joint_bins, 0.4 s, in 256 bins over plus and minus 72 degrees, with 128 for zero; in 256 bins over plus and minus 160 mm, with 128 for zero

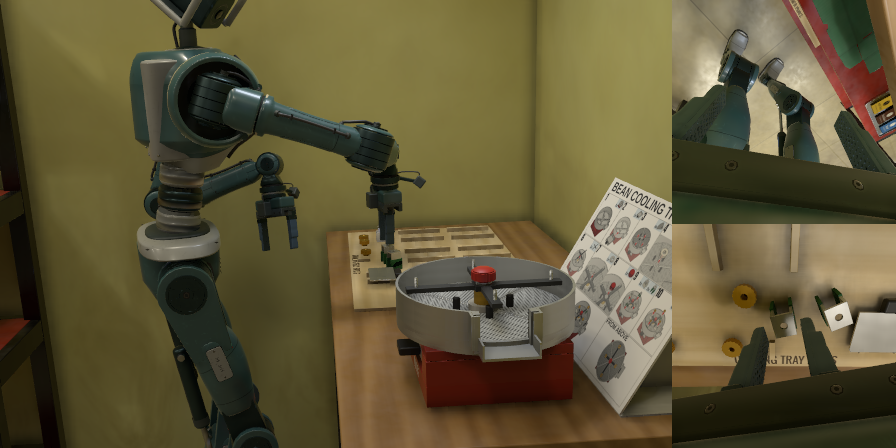R joints 69 13 -91 81 -109 82 71, 459 -15 71, 0 -1 -100, -3 -100 1, 34. L joints -22 14 -12 135 22 -105 50, 227 156 37, 0 -24 -97, 44 -87 22, 110. Torso joints 486. Base. Camera -131 -1695 549, 26 94 -24, 96 -28 -5

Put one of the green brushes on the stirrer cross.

125 127 126 124 126 124 126 78 128 128 128 128 128 128 128 255 128 128 128 128
